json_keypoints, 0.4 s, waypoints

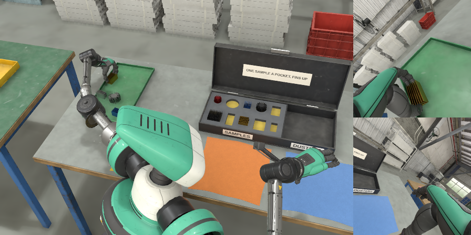R 498 -250 316, 43 0 -90, 90 0 43, 96, tips 15 -12 123, 21 106 124, 4 106 125, -13 107 122, -28 104 102. L 254 859 32, -1 0 -100, -86 -51 1, 53, tips 15 -12 124, 23 -80 125, 6 -80 125, -9 -40 63, -21 -39 56. Base. Camera -150 -657 1253, 32 62 -71, 86 -50 -6
{"right": {"points": [447.0, -249.8, 424.0, 446.0, -249.3, 290.8, 550.8, -249.7, 340.4], "thumb": [14.9, -12.1, 123.1], "index": [21.1, 105.7, 124.2], "middle": [3.9, 106.3, 125.3], "ring": [-12.5, 106.7, 121.6], "little": [-28.2, 104.4, 102.2]}, "left": {"points": [254.8, 859.2, 151.6, 222.5, 840.2, 31.9, 285.0, 877.7, 31.3], "thumb": [15.5, -12.4, 124.4], "index": [23.4, -80.3, 125.3], "middle": [5.8, -80.3, 125.0], "ring": [-9.5, -40.0, 62.6], "little": [-20.6, -39.1, 56.4]}, "base": [0.0, 0.0, 0.000]}

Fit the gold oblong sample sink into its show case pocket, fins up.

{"right": {"points": [447.1, -250.2, 423.9, 446.0, -249.6, 290.7, 550.8, -250.0, 340.3]}, "left": {"points": [254.9, 859.1, 155.6, 229.1, 844.0, 35.8, 278.7, 873.8, 35.3], "thumb": [16.4, -31.8, 122.2], "index": [22.4, -69.5, 124.3], "middle": [5.8, -69.3, 123.0], "ring": [-9.5, -40.0, 58.6], "little": [-20.6, -39.1, 54.4]}, "base": [0.1, 0.0, 0.000]}
